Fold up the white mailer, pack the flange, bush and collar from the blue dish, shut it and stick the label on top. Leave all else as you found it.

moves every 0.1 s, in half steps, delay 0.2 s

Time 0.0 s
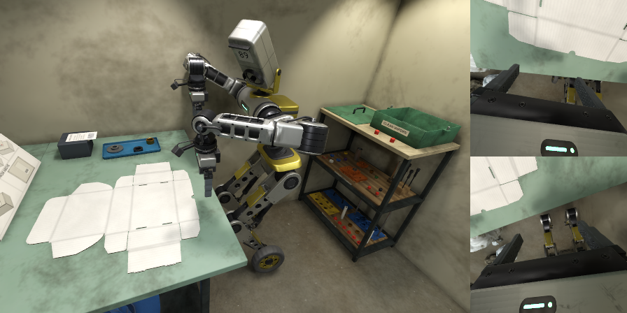C532 R464602484500600500474500597110e452558555 L481623404500600500474500596110e552569391

hold
R500494500 L500494500
R500482500e500482500 L500482500e500482500
R500464500e500464500 L500464500e500464500
R500452500e500454500 L500452500e500454500
R500448500e503452500 L500448500e500452500
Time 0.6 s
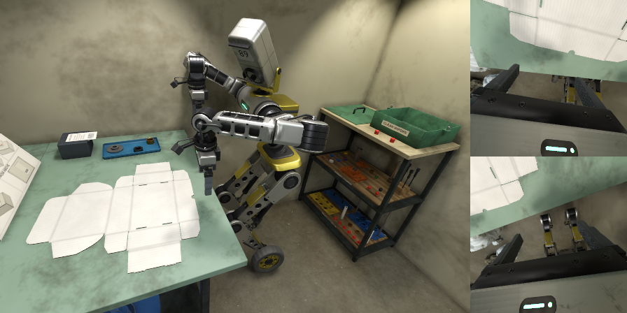C532 R464598484500600500474500597110e452554555 L481619404500600500474500596110e552565392

R500450500e503454500 L500450500e500454500
R500458500e500458500 L500456500e500458500
R500466500e497462500 L500466500e500462500
R500480500e496470502 L500480500e500470497
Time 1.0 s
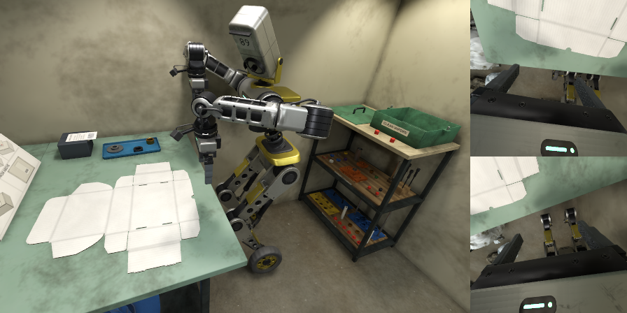C532 R464587484500600500474500597110e452544554 L481608405500600500474500596110e552555392

Re497486500
hold
hold
hold
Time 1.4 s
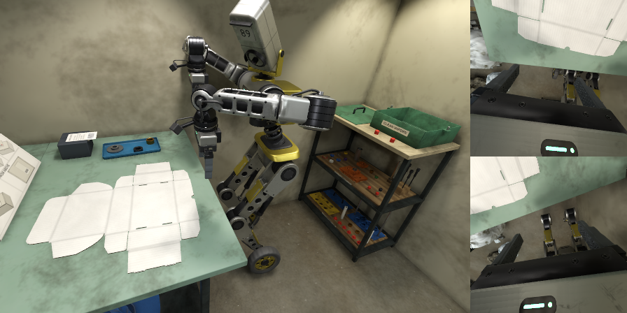C532 R464585484500600500474500597110e452540555 L481606405500600500474500596110e552552391

hold
B500500502
B500500506
B500500513
B500500520
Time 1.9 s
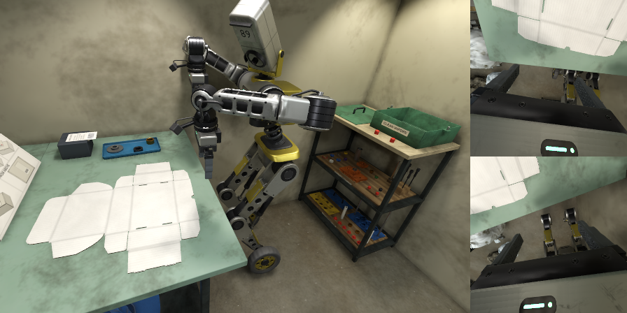C532 R464585484500600500473500596110e451540554 L482606404500600500473500596110e553552391

B500500527
L501500498 B500500533
B500500540
R501500498 B500500546
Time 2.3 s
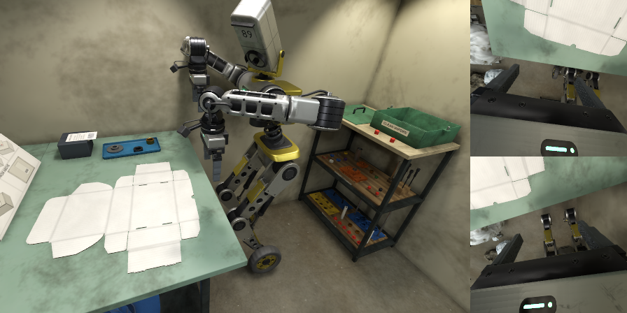C532 R467585479500600500467500594110e449540547 L489606401500600500467500594110e563552393

B500500551
B500500557
B500500562
L503500500 B500500567
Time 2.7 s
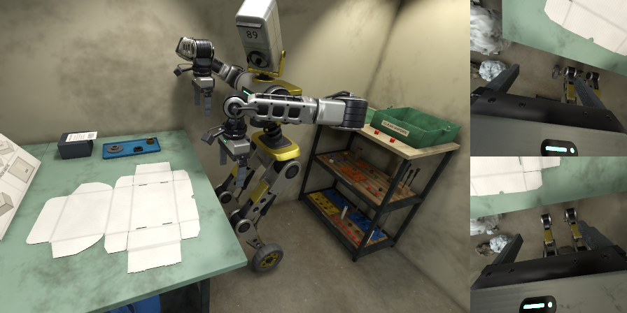C532 R473585469500600500454500589110e446540532 L507606394500600500454500589110e582552397

B500500571
B500500574
B500500577
B500500581
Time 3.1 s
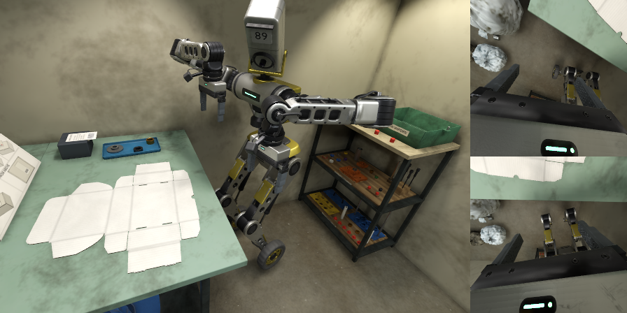C532 R485585456500600500437500578110e445540512 L533606389500600500437500578110e606552408

B500500583
B500500584
B500500585
B500500586
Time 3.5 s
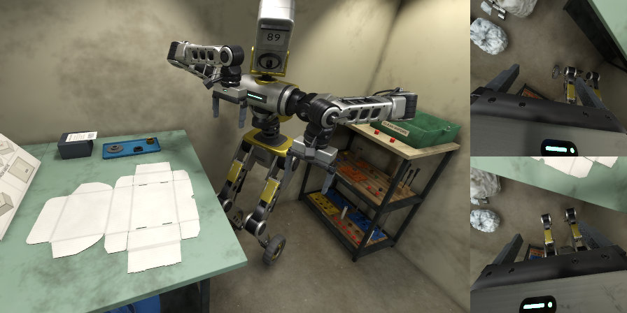C532 R502585443500600500420500560110e450540488 L564606391500600500420500560110e631552427

B500500586
B500500585
B500500584
B500500582
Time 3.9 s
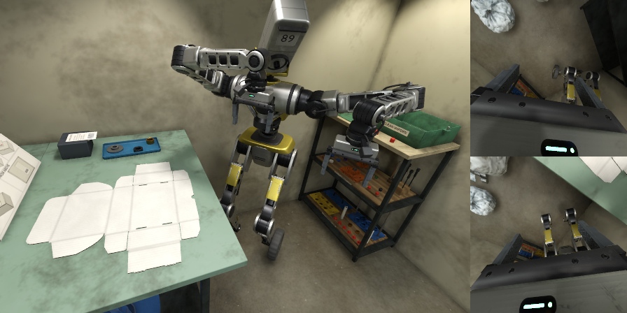C532 R522585436500600500408500538110e460540466 L596606401500600500407500538110e652552453

B500500579
B500500576
B500500573
B500500570
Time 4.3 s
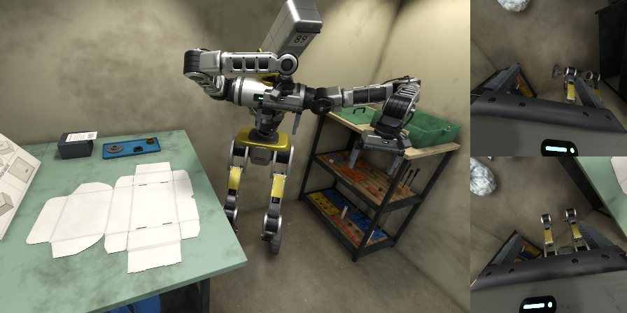C532 R543585433500600500401500515110e475540448 L623606417500600500401500515110e664552480

B500500565
B500500560
B500500555
L498500499 B500500550
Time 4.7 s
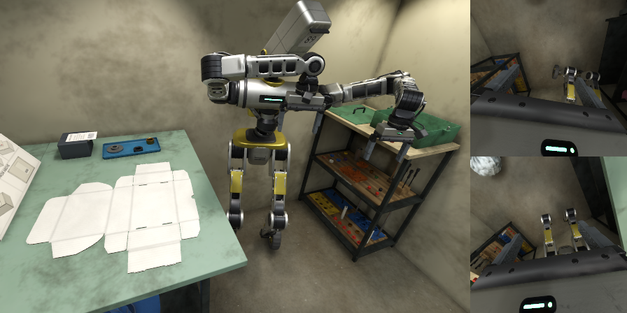C532 R560585435500600500400500494110e491540436 L642606436500600500400500494110e669552505

B500500544
B500500537
B500500531
B500500525
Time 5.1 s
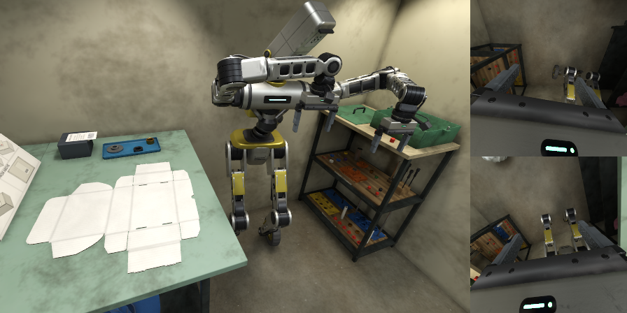C532 R572585438500600500402500480110e502540430 L653606451500600500402500480110e670552522

B500500518
R498500499 L498500499 B500500510
B501500504
B507500500
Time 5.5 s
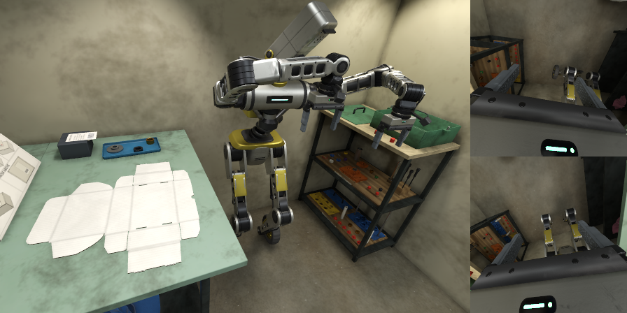C532 R577585441500600500404500473110e507540428 L657606458500600500404500473110e670552529

B519500499
B532500500
B544500500
B553500500
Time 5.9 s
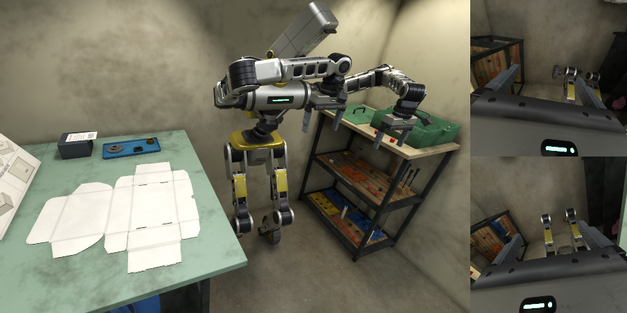C532 R578585436500600500404500473110e509540421 L658606454500600500404500473110e671552522

B560500500
B564500499
B565500499
B563500499
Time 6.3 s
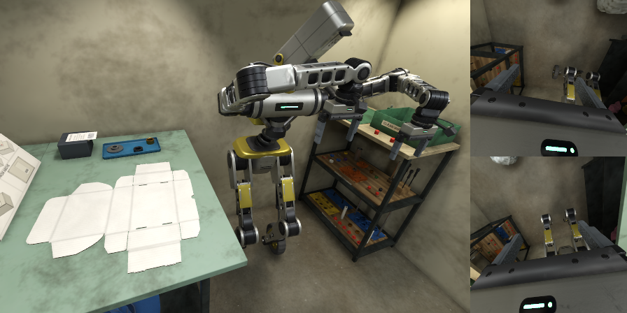C532 R585585413500600500404500473110e515540397 L664606431500600500404500473110e678552498

B559500500
B553500500
B544500500
B533500499
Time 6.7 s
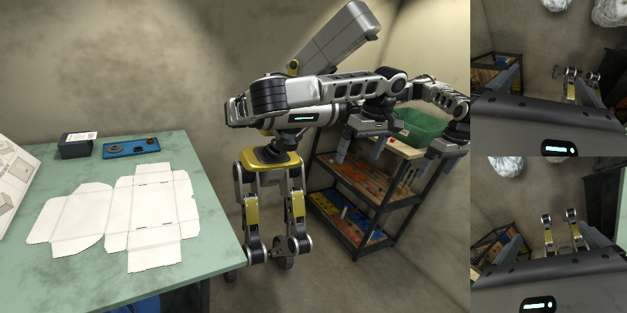C532 R592585387500600500404500474110e522540372 L671606405500600500404500473110e685552473

B521500500
B509500500
B501500496
B498500490
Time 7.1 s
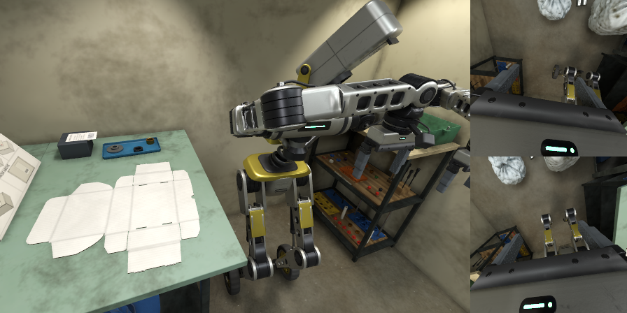C532 R595585375500600500404500474110e525540362 L675606392500600500404500473110e688552463

B499500482
B501500475
R498500499 L500500497 B501500468
B501500462
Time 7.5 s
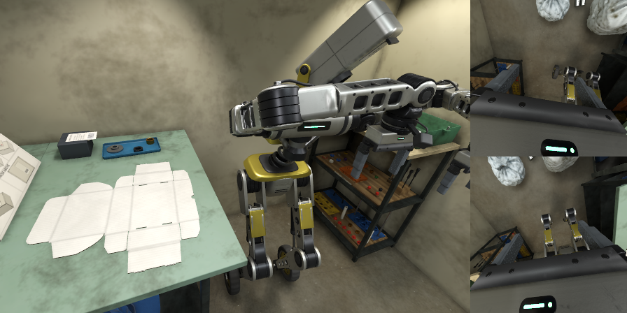C532 R592585374500600500403500477110e520540365 L672606389500600500403500477110e688552457

B501500455
L498500499 B501500448
B500500443
B500500438
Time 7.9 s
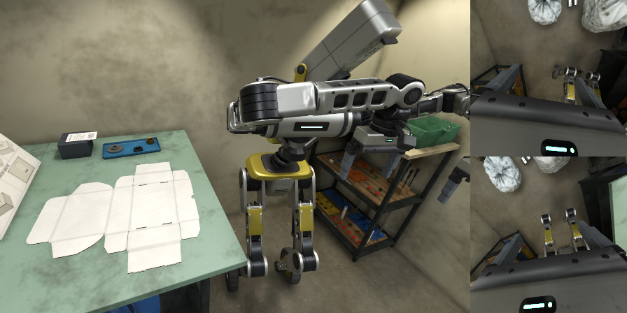C532 R582585371500600500401500489110e509540370 L664606375500600500401500489110e687551440

B500500433
R498500499 B500500428
L498500499 B500500424
B500500421
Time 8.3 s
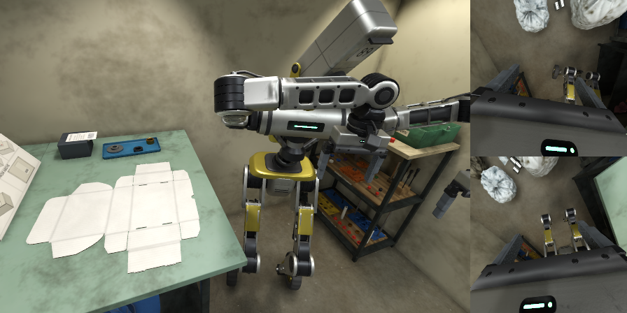C532 R566585368500600500400500508110e494540382 L647606357500600500400500508110e682551415

B501500419
B501500417
B500500416
B500500415
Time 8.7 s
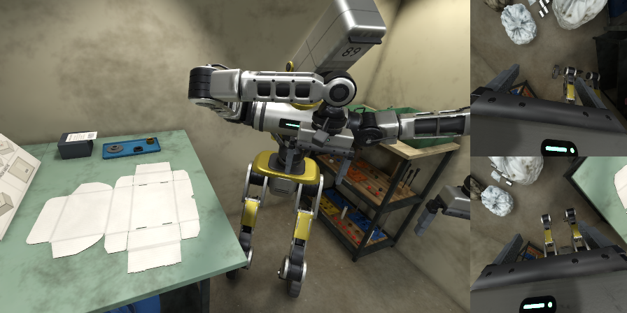C532 R545585369500600500405500532110e478540400 L621606339500600500405500531110e669551387

B500500415
B500500415
B500500417
B501500419
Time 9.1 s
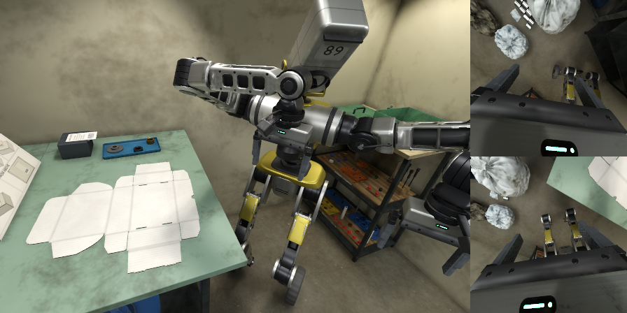C532 R525585375500600500416500555110e468540422 L590606327500600500416500554110e649551362

B501500421
R500500500 B500500424
B500500428
B500500432
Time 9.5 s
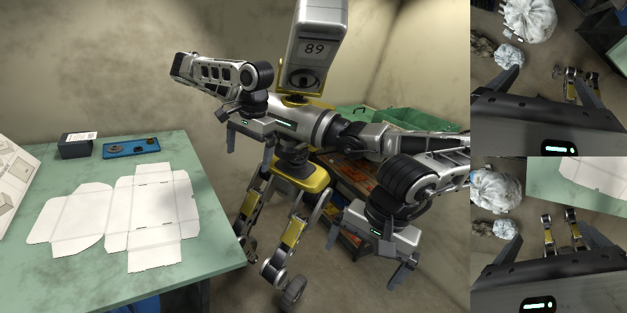C532 R507585386500600500432500573110e463540445 L559606323501600500432500573110e625551343

B500500437
B500500442
B501500448
R501500498 L501500498 B501500454
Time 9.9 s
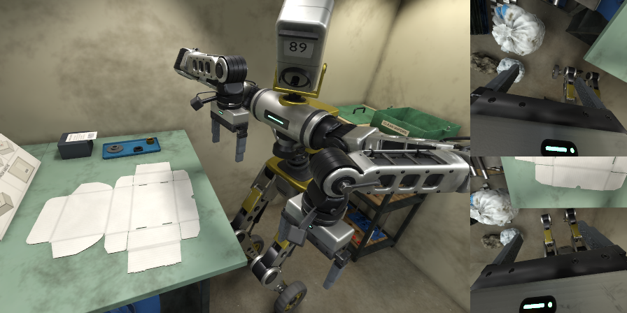C532 R495585398500600500447500585110e463540464 L534606326500600500447500585110e603551333

L501500498 B500500461
B500500467
B500500474
B500500481
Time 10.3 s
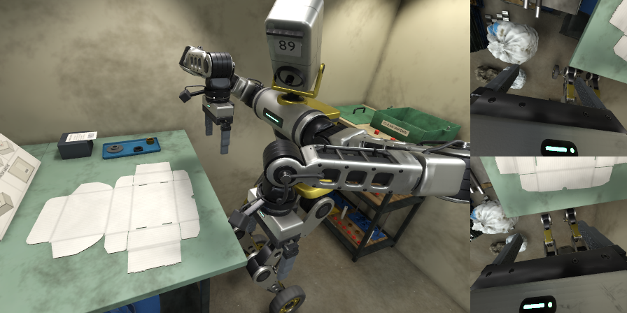C532 R488585407500600500459500591110e465540475 L517606331500600500459500591110e588551328

L501500498 B500500489
R501500498 L503500500
R501500498
hold
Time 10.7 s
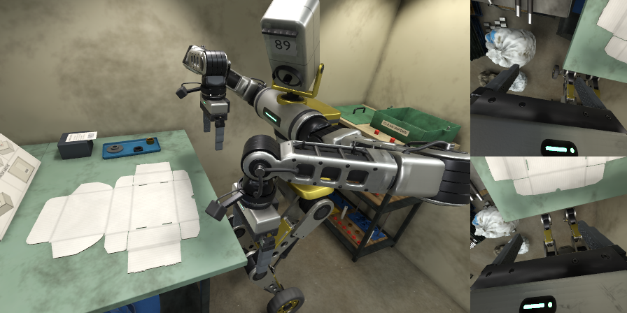C532 R486585411500600500464500593110e466540479 L511606333500600500464500593110e583551327

hold
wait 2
R504500498498502496500
R511502494497506492500
R519502490493510486500e498502506
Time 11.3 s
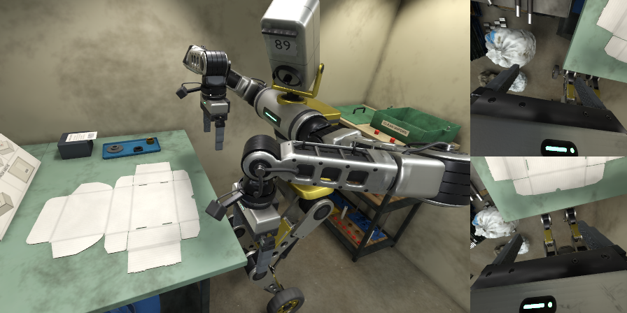C532 R486585410500600500464500593110e466540479 L512606333500600500463500593110e583552327

R527500487490514481500e496502510
R534498485487520475500e494504513
R541496480488524468500e491508513
R547490477487528463500e491508513
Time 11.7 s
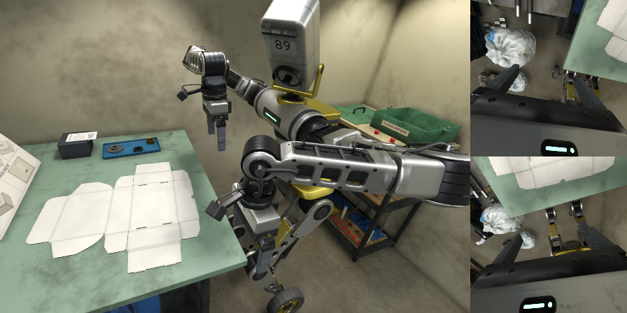C532 R491585408511599494472509596110e465541480 L512606333500600500463500593110e583552327

R550482472485534456500e490510518
R553472469486540449500e489512519
R551460465490544441500e487514521
R548448463493548435500e489514522
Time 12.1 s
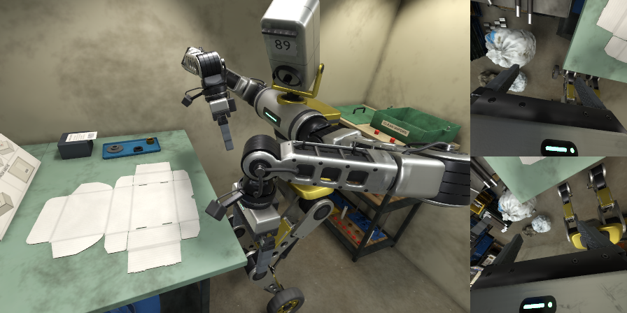C532 R501582402536591478500523597110e463543484 L512606333500600500463500593110e583552327

R540436460495552429500e488516526
R527424457499556422500e486518528
R510414455504558416500e486520528
R490408457508560409500e487522531
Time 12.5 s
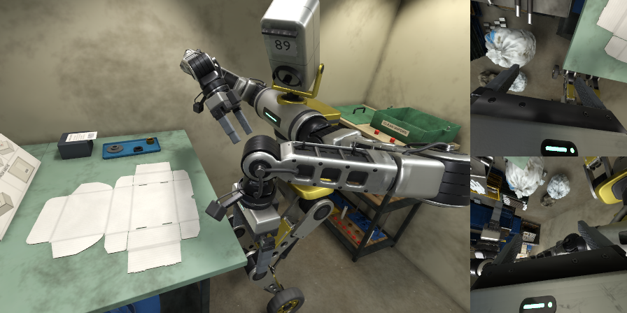C532 R511570394563564456546516588110e461546489 L512606333500600500463500593110e583551327

R469406457511562401500e488522532
R442410460515562397500e490522533
R415420464518560391500e490522533
R391434469519560387500
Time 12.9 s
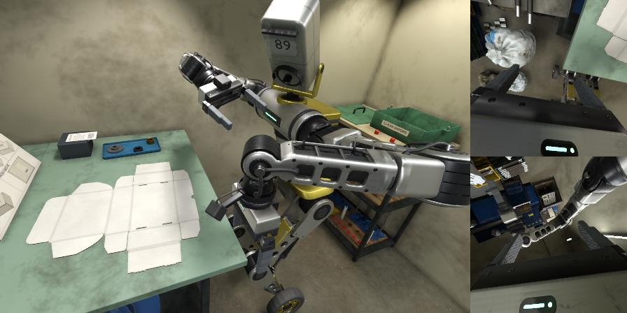C532 R507551385566522428574466558110e458550496 L512606333500600500463500593110e583552327

R372458479519558384500
R358482490520558382500
R347508502520558379500
R345536517518558381500
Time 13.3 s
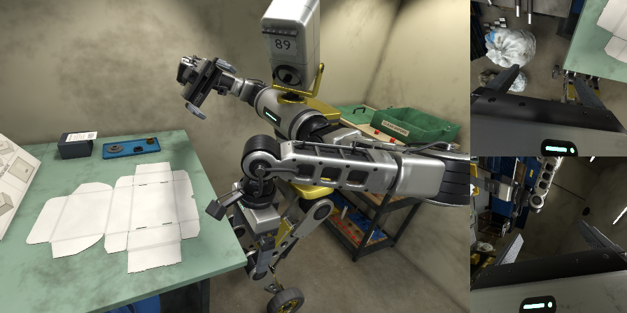C532 R483539379532490406536409521110e457555503 L512606333500600500463500593110e583551327

R352566533517558383500
R363590548517560385500
R383610562518560388500e501520533
R403624575518562394500e504512532
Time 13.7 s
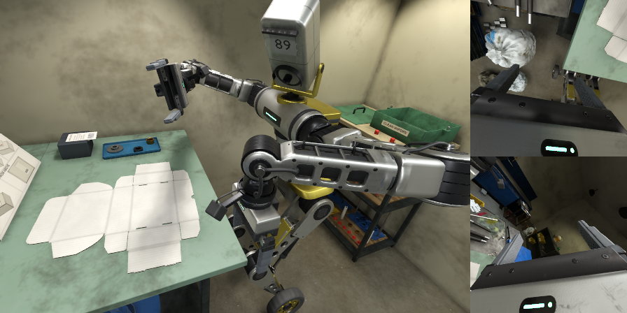C532 R451549384482498402456411510110e456560510 L512606333500600500463500593110e583551327

R428632586517562401500e504514532
R452632596519562408500
R473628601521562415500
R495620604521560423500
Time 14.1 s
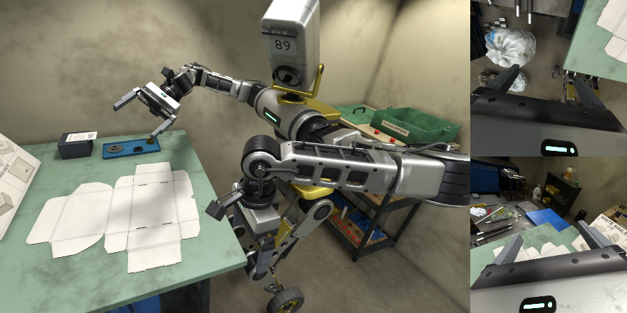C532 R432575401453537420414463534110e457564518 L512606333500600500463500593110e583551327

R513610604523556430500
R524596603525554437500
R534580598526550446500
R538566591527544454500
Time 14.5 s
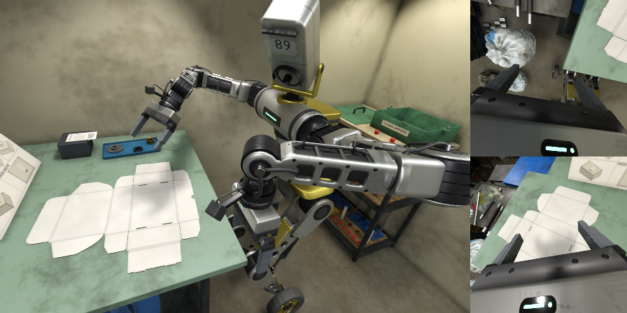C532 R432600424455574450426501567110e458567523 L512606333500600500463500593110e583551327

R539554584527538460500
R539542574524534466500
R537530564521528473500
R534522553518522479500
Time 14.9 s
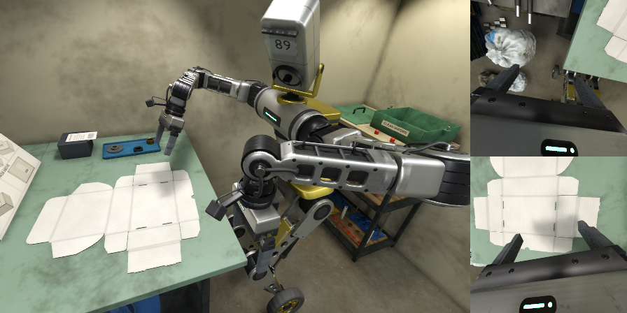C532 R440614443472593478453507588110e459568527 L512606333500600500463500593110e583551327

R527516542516518482500
R519510530512514486500
R510506519508508494500e500508503
R505502510
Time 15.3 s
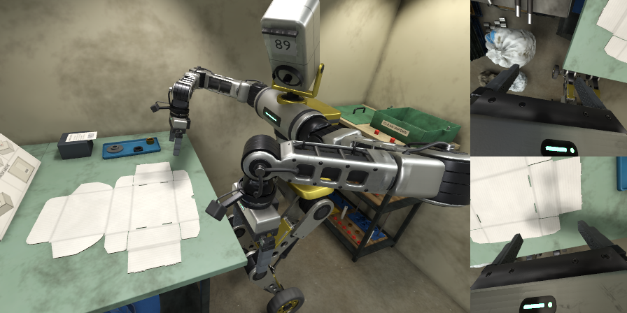C532 R447618453485599493469502595110e460569529 L512606333500600500463500593110e583551327

R502500501501500498500
hold
hold
hold
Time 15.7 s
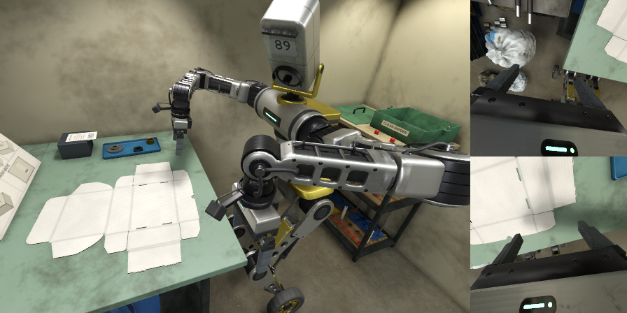C532 R448619455487599496471500596110e460570529 L512606333500600500463500593110e583552327

hold
L501502498500498500500
L504502495502496501500
L507504492503494503500e511510499
L509506489503492503500e514512499
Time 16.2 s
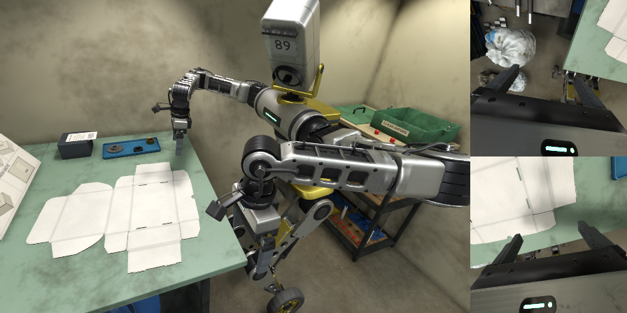C532 R448619455487599496471500596110e460570529 L512606332500600500462500593110e584552327

L510508488503490503500e517516499
L512512486505488504500e520522499
L512516486506486505500e523528498
L511518491506486505500e521536497
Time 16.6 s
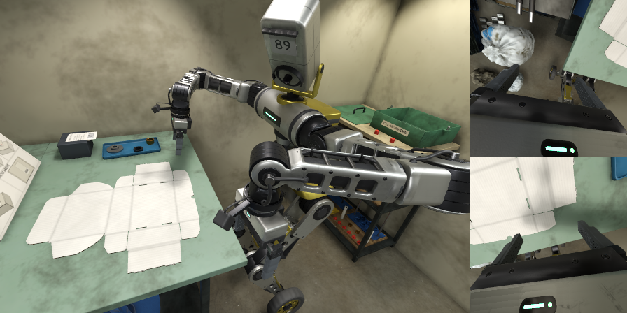C532 R448619455487599496471500596110e460570529 L514608330497600503456496590110e588556327

L508522494509486505500e518538497
L504526495510486506500e515540497
L500530500512486505500
L493532508512488505500e504548495
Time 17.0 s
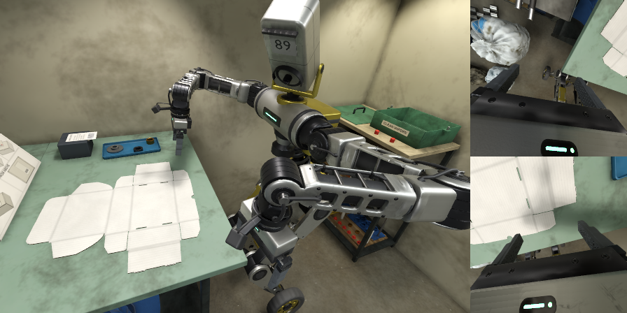C532 R448619455487599496471500596110e460570529 L516612328492599509447488584110e592564326

L485534514512490505500e494556495
L479532521513494506500e488558492
L472532529512496505500e480560493
L461530535512500505500e467550492
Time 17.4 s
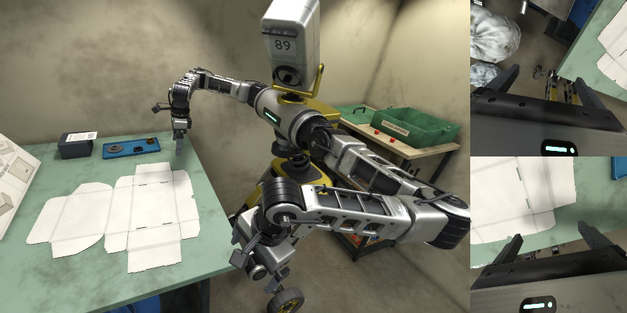C532 R448619455487599496471500596110e460569529 L513619331488598518441479578110e591576325

L453526542510504504500e464544493
L452520546507506504500e453536493
L448516550506508502500e444532494
L446510553503510503500e440526496
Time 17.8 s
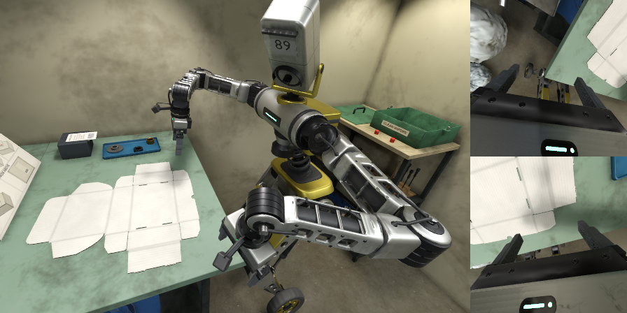C532 R448619455487599496471500596110e460570529 L504625340485596525444471577110e583586324

L444504555500512503500e436518497
L447500555497514503500e432510499
L449496553493514502500e432498499
L453492552490514502500e436488500
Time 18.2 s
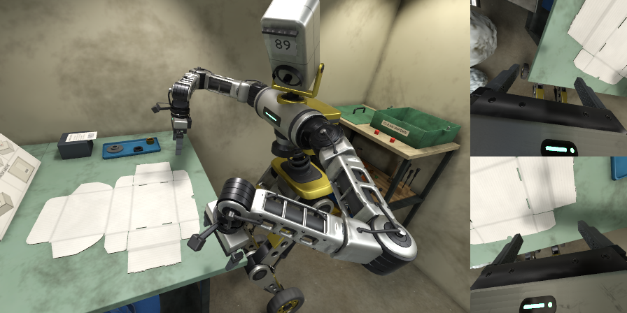C532 R448619455487599496471500596110e460569529 L492626351486595526451470582110e569590323

L457488547487514502500e436482503
L462488541486514501500e441474504
L466488536484512500500e444474507
L471486530483510501500e451470508
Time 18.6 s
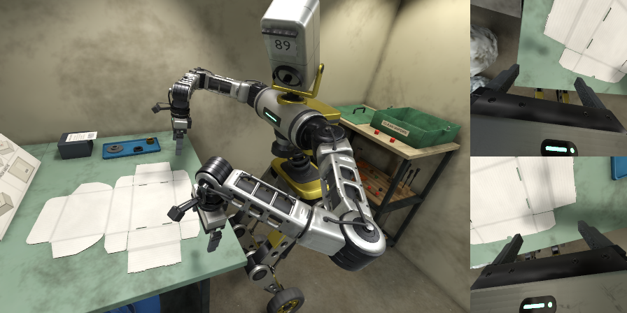C532 R448619455487599496471500596110e460570529 L483624361488597519460478589110e555586324

L473486525482510503500e455466509
L477486520483508501500e460468510
L481488516485508503500e468472509
L485490511486506501500e475472507
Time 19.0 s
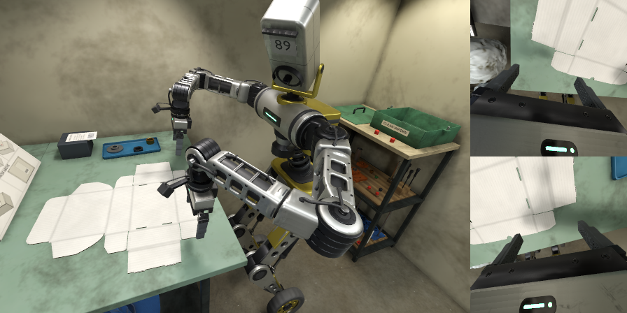C532 R448619455487599496471500596110e460570529 L477621367488599507467489594110e544580326

Re500502500 L488490508489504501500e478472507
L490490505490504502500e482478508
L493494502492502501500e486484507
L496496502494502500500
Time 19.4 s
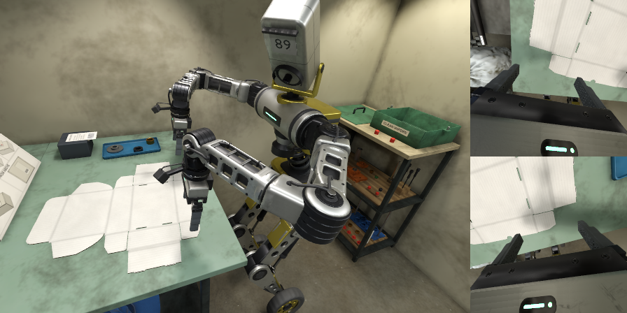C532 R448619455487599496471500596110e460570529 L474619369487599498471498596110e540574328

hold
L500500500
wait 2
R498522511500500500464 L503522497500500500464
R496542523500500500460 L502542494500500500460
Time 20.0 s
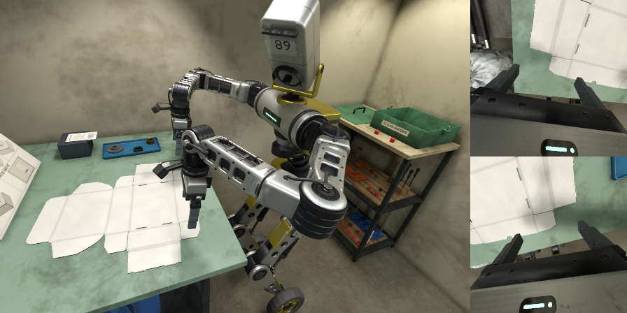C532 R448619455487599496471500596110e460570529 L474619369487599496472500596110e539573328

R494552529500500500460 L502552494500500500460
R493552526500502500460 L502552494500500500460
R495562527500502500460 L505560494500500500460
R496572526500500500470 L502572494500500500470
